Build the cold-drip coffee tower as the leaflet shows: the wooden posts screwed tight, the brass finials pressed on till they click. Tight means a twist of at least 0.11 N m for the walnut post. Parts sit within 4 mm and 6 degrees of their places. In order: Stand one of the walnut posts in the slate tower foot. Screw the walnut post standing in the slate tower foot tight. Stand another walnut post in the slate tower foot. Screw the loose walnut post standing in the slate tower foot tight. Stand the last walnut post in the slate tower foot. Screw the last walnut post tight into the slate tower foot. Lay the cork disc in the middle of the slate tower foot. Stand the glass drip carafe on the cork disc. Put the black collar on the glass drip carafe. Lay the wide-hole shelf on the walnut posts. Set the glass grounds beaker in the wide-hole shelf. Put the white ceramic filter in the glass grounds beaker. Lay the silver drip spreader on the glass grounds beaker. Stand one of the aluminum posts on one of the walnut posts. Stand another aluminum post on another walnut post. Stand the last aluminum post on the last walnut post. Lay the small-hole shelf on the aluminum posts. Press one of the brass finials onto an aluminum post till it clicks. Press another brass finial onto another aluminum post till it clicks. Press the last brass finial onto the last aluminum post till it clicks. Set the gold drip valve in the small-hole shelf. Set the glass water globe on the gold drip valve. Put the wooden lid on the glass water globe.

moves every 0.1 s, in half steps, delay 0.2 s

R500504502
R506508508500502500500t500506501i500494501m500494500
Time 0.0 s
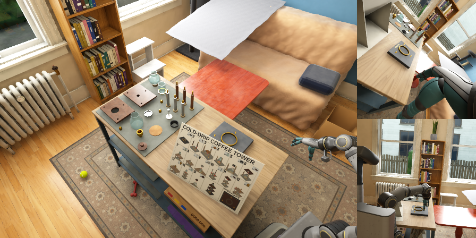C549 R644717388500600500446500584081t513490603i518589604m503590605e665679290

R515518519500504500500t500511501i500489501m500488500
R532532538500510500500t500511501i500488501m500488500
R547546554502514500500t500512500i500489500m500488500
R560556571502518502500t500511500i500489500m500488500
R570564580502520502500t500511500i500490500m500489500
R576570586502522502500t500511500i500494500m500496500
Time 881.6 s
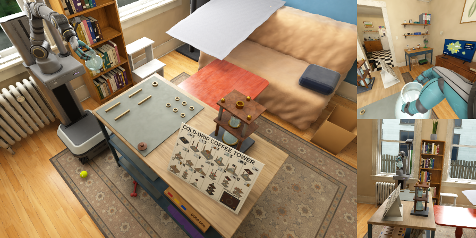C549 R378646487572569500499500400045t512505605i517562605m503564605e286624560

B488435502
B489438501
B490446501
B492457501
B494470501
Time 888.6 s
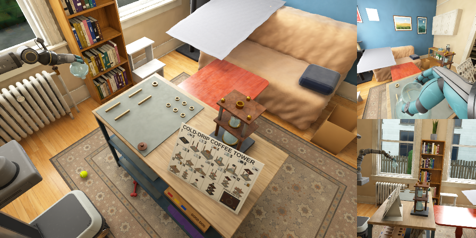C549 R373647476500570572600500499045t512505605i517562605m503564605e300624385

R512494507 B527448500
B530444500
B532440500
B533437499
B535435499
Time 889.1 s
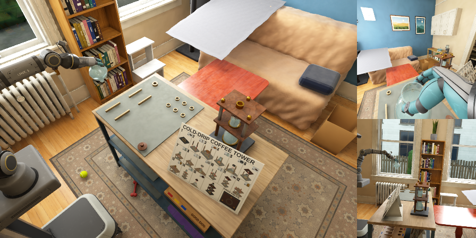C549 R402647468501569572600500499045t512505605i517562605m503564605e328624377

R510496507 B536433499
B537431499
B538430500
B538430500
B538430499
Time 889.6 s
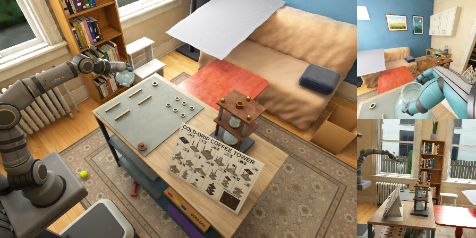C549 R439647457501569572600500499045t512505605i517562605m503564605e365624366

B537431499
B537432499
B536434500
B534436500
B533439500
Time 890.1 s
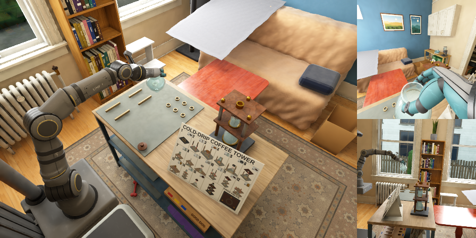C549 R477647447501569572600500498045t512505605i517562605m503564605e403624356

B531443499
B529447499
B526451499
B524455500
B522460500
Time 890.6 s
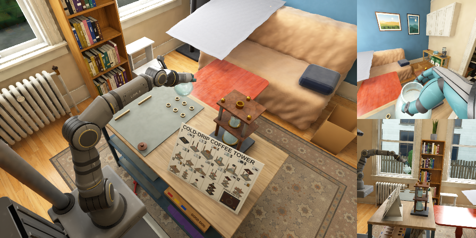C549 R508647438501569572600500498045t512505605i517562605m503564605e434624347

B519465500
B516470500
B513476500
B509483500
B506489500
